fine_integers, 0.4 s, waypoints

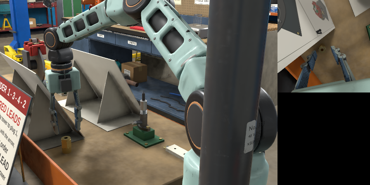R 667 4 94, -1 -1 -100, -19 -98 1, 56. Base. Camera -282 386 535, 78 -54 -32, -57 -82 0
66678,408,9354,31163,-3048,-167,5554,0,0,0

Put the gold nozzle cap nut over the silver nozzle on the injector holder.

66870,963,8468,31246,-2530,-31,5554,-2,-9,0
